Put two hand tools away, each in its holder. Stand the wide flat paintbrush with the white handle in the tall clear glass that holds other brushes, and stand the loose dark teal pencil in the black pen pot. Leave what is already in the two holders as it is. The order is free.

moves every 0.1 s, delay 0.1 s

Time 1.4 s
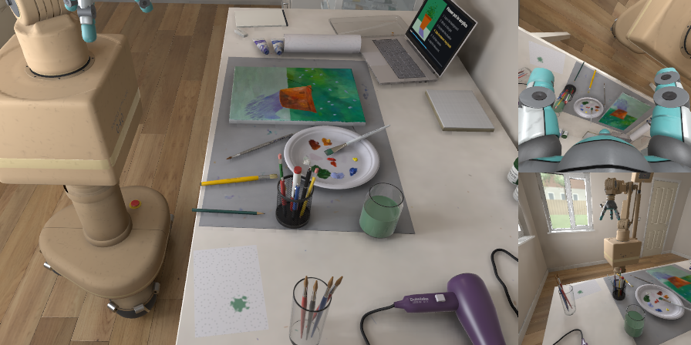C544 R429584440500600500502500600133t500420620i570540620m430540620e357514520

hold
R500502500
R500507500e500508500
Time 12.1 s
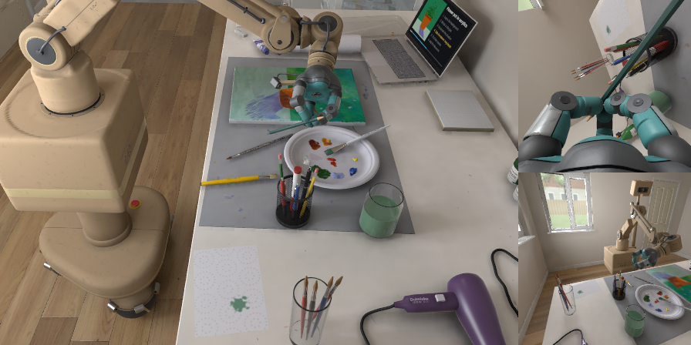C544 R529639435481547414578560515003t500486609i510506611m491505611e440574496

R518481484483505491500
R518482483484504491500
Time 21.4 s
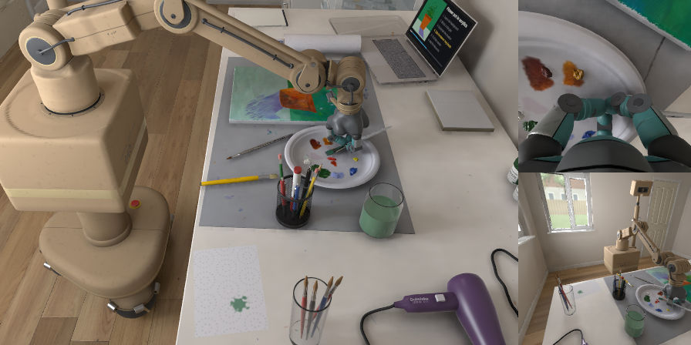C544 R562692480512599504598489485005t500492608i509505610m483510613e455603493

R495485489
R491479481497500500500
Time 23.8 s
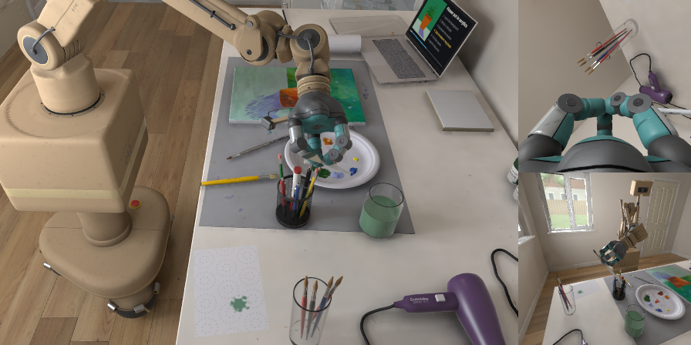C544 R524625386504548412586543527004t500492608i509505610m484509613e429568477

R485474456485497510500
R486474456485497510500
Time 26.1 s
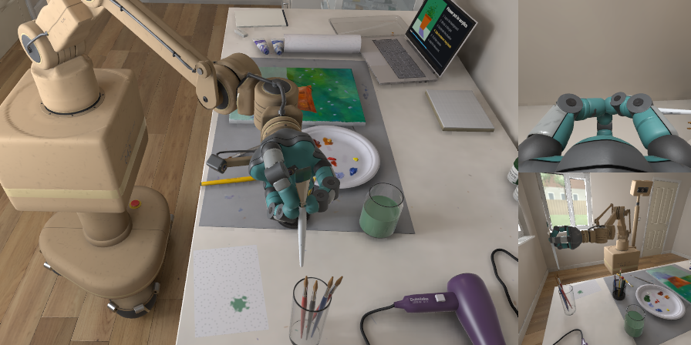C544 R510605341510500401555583506004t500492608i509505610m484509613e425575460

R502532502
R503534502
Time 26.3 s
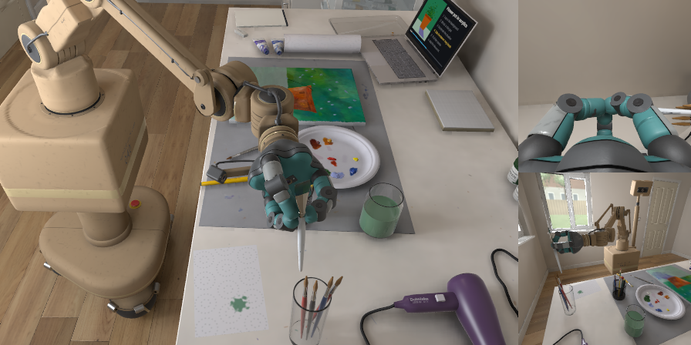C544 R511611341512503401555583509004t500492608i509505610m484509613e426577460

R502533503
R502533503
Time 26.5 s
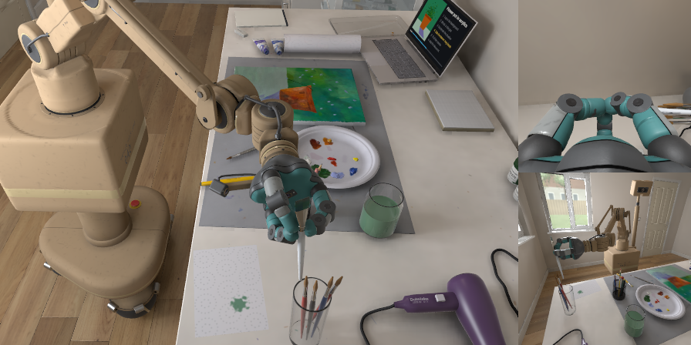C544 R512619341512503401555583509004t500492608i509505610m484509613e428580458

R502533503
R502533502
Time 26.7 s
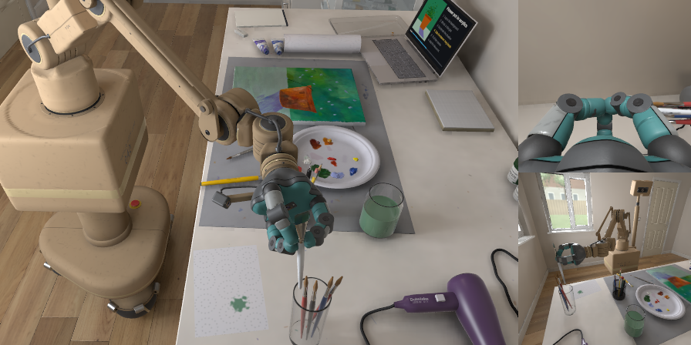C544 R512626342512503401555583509004t500492608i509505610m484509613e430584457

R502532502
R502532503
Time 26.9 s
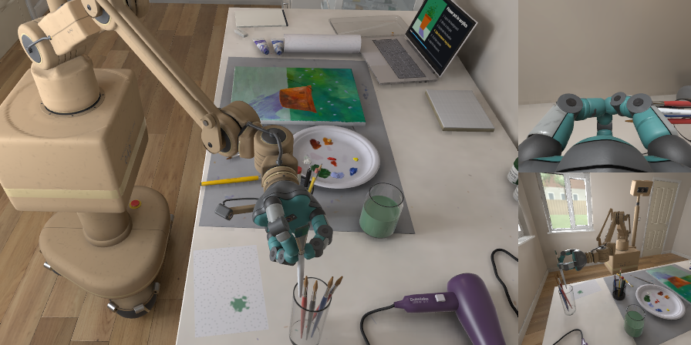C544 R512632343512503401555583509004t500492608i509505610m484509613e431585457

R502531503
R502526502
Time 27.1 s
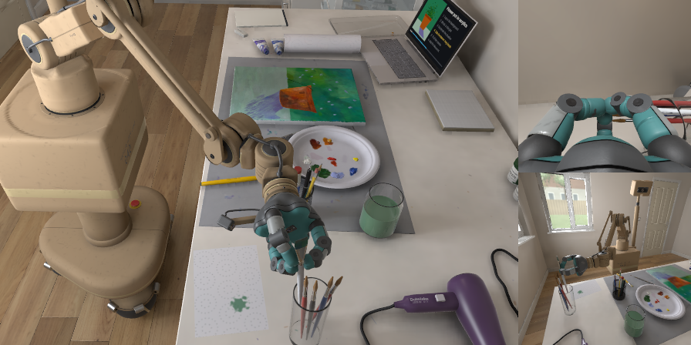C544 R513639343512503401555583509004t500492608i509505610m484509613e433589456

R501520501
R500515501
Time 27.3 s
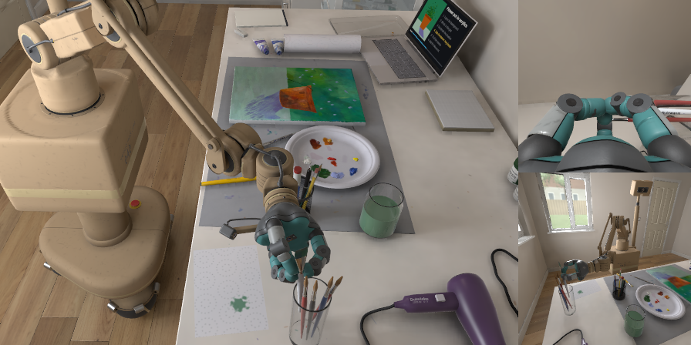C544 R514646344512503401555583509004t500492608i509505610m484509613e435594454

R500512501
R500506501t500500498i498499496m505497495
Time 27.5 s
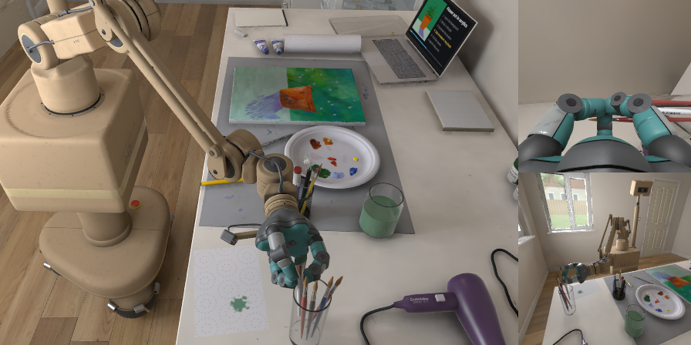C544 R514649344512503401555583509004t500492608i509505610m484509613e436596454

Rt500491501i505503498m500500496
R500499500t500487502i510506501m497502497
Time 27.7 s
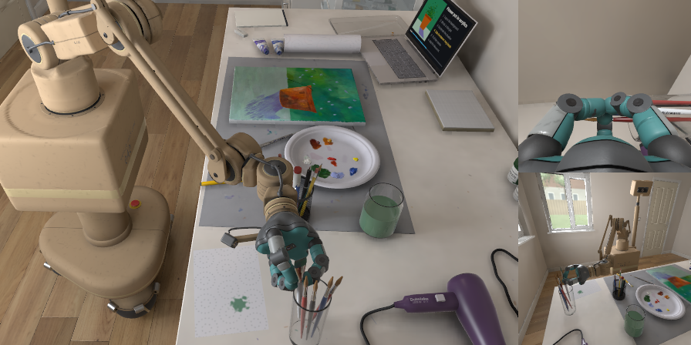C544 R514651344512503401555583509004t500492608i509505610m484509612e436596454

Rt500487502i510506501
Rt500491501i508505501
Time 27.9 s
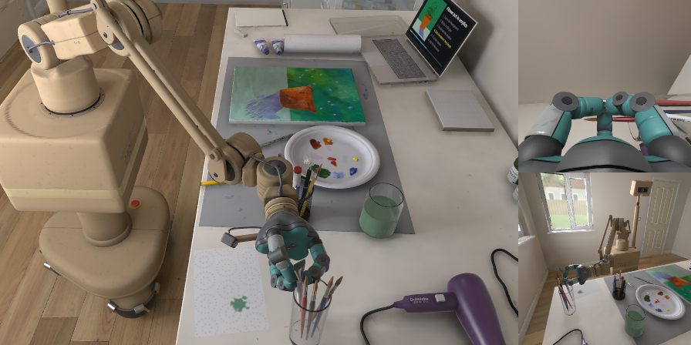C544 R514650344512503401555583509015t500483609i514508609m483510610e436596454

Rt500496500i504502500
Rt500499500
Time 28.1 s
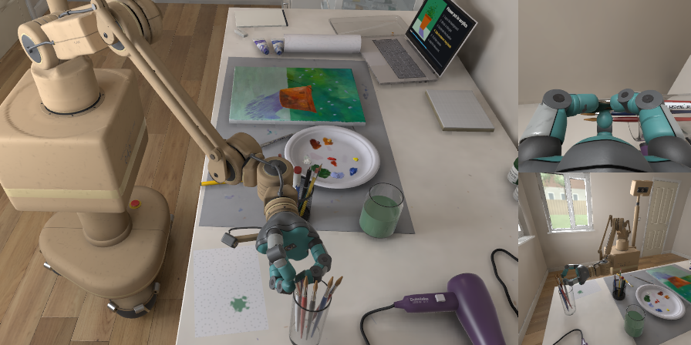C544 R514650344512503401555583509023t500478610i519511609m481511609e436596454

hold
hold
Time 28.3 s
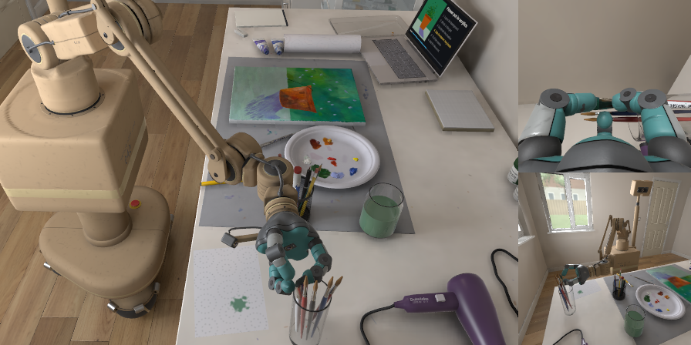C544 R514650344512503401555583509024t500477610i520511609m481511609e436596454

hold
hold
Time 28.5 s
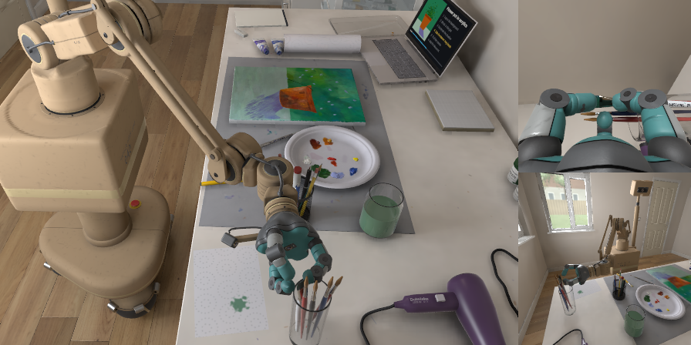C544 R514650344512503401555583509024t500477610i520511609m481511610e436596454

R498492508
R497484518500499500500
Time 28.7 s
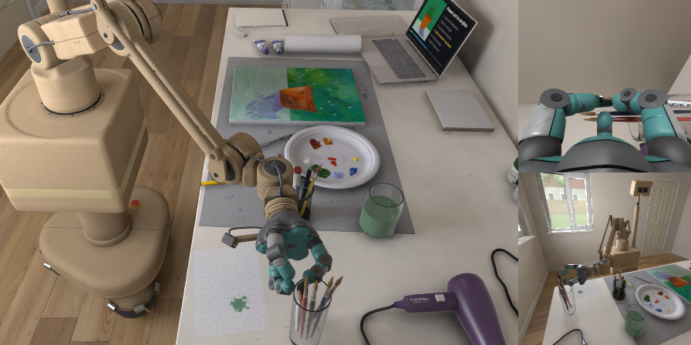C544 R514650344512503401555583509024t500477610i520511609m481511610e436596454

R496475528
R496469534500499500500
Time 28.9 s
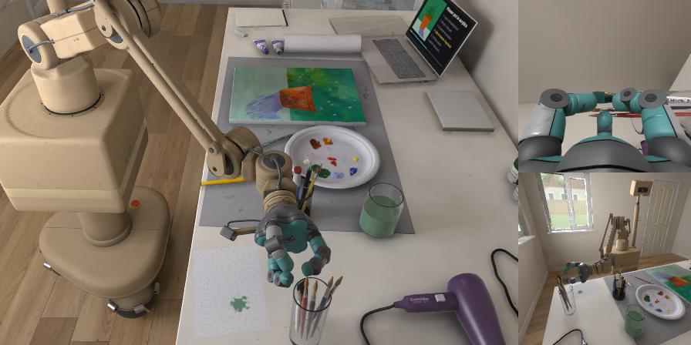C544 R513647348512503401555583509024t500477610i520511609m481511610e435592456

R496465537
R496466536499501500500
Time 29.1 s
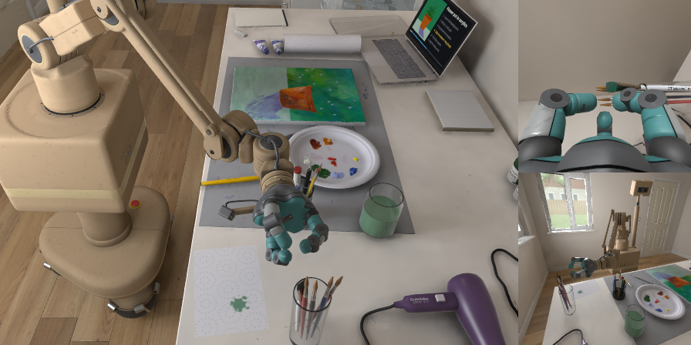C544 R512641355513503401555583510024t500477610i520511609m481511610e433584461

R497473529
R498481521500501500500
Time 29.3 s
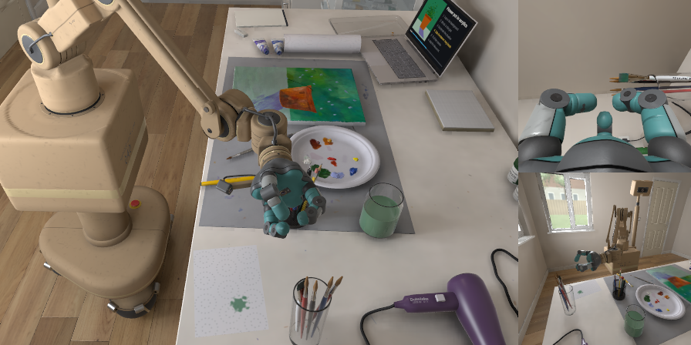C544 R511632365513503401555583509024t500477610i520511609m481511610e430574468

R498490511
hold
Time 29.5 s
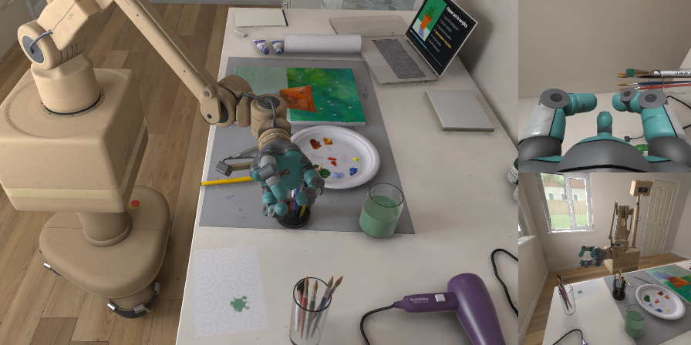C544 R511628369512503401555583509024t500477610i520511609m481511610e428572470

hold
hold
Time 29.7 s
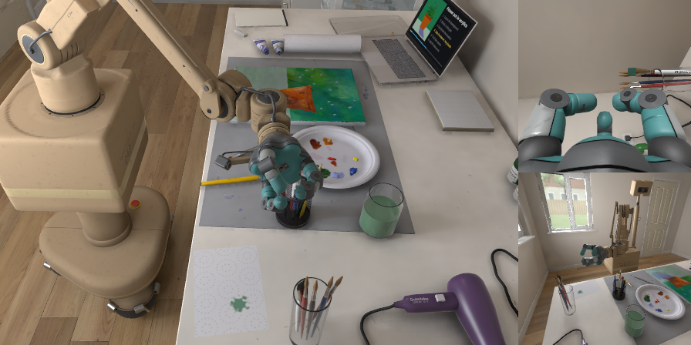C544 R511628369512503401555583509024t500477610i520511609m481511610e428572470

hold
hold
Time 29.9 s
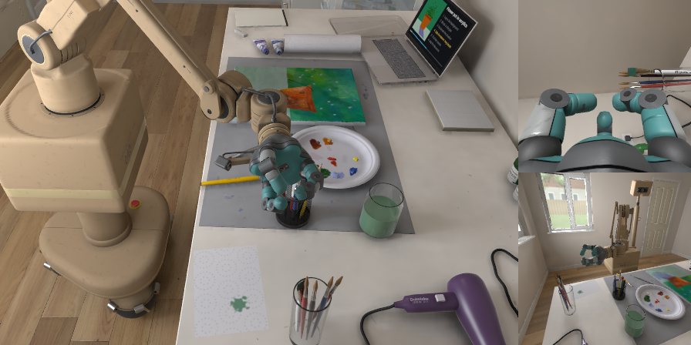C544 R511628369512503401555583509024t500477610i520511609m481511610e428572470

hold
R500500500
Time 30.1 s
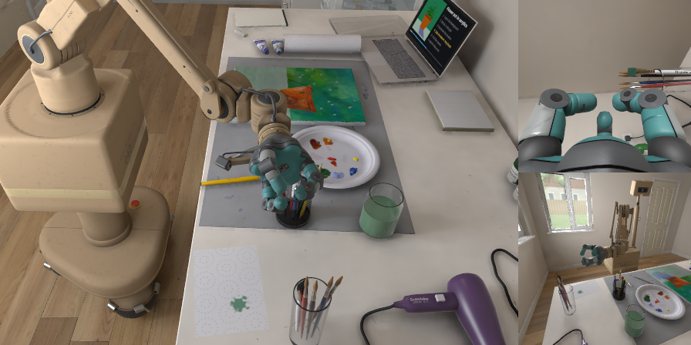C544 R511628369512503401555583509024t500477610i520511609m481511610e429572470

hold
hold
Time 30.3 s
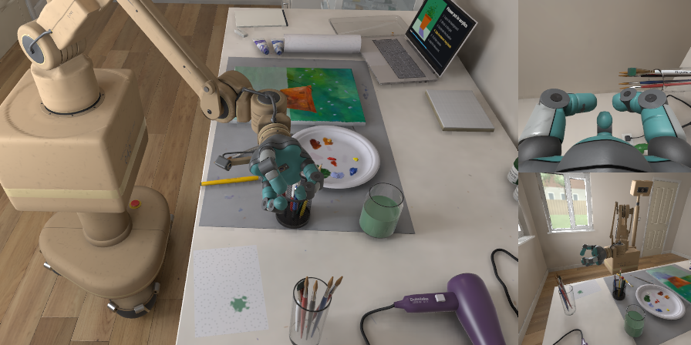C544 R511628369512503401555583509024t500477610i520511609m481511610e429572470

hold
hold
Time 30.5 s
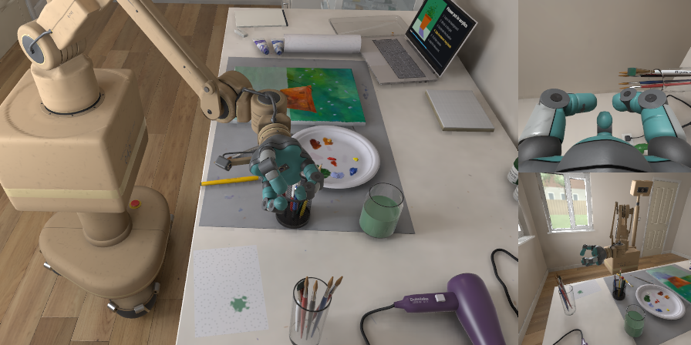C544 R511628369512503401555583509024t500477610i520511609m481511610e429572470

done
